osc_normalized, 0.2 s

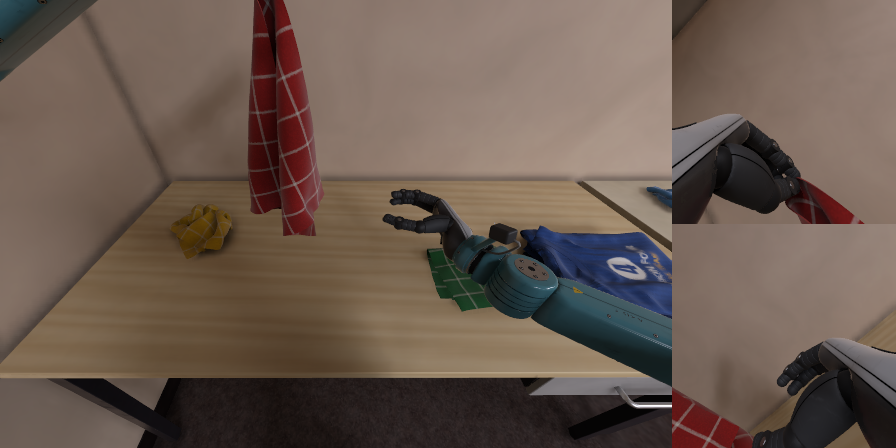R 549 -110 1059, 35 94 0, 94 -35 0, 55, tips 15 12 124, 21 82 125, 4 82 125. L 608 93 1381, 82 0 -57, -57 0 -82, 0, tips 15 -44 122, 22 -53 125, 4 -51 123. Base. Head 0 40. Camera 165 0 1342, 77 0 -64, 0 -100 0

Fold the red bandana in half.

[0.000, 0.000, 0.000, 0.000, 0.000, 0.000, -0.15, 0.000, 0.000, 0.000, 0.000, 0.000, 0.000, 0.000, 0.000, 0.000, 0.000, 0.000, 0.000, 0.000, 0.000, 0.000, 0.99, 0.000, 0.000, 0.000, 0.000, 0.000, 0.000, 0.000, 0.000, 0.000, 0.000, 0.000, 0.000, 0.000, 0.000]
